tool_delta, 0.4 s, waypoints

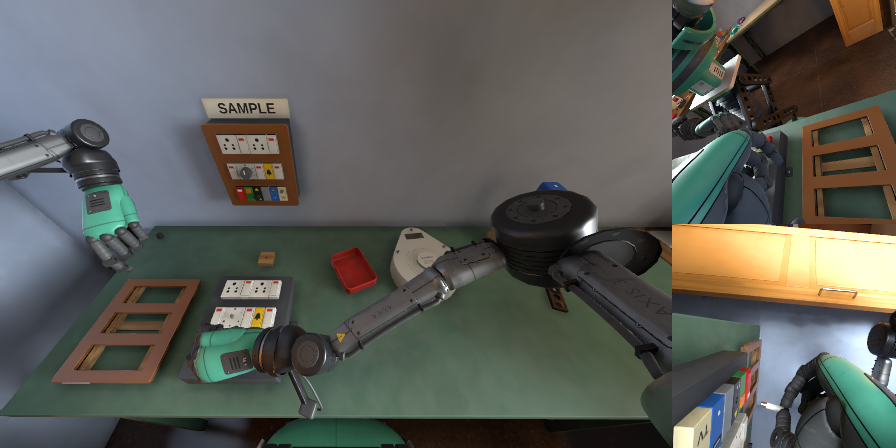R -222 434 152, -60 51 62, -79 -23 -57, 0, tips 18 37 106, 19 53 107, 7 45 65, -10 42 58, -22 41 52. L -419 362 288, 0 100 0, -43 1 90, 43, tips 15 -7 119, 15 -87 120, 6 -44 74, -10 -40 66, -22 -39 59. Base. Head 0 38. Camera 538, 0 69 72, 100 0 0

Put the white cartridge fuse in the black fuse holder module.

R514505500492494476500t500503499i500498499m500500500r500500500l500500500 L500500499500500500501t499500500i500500500m500500500r500500500l500500500 B500500500
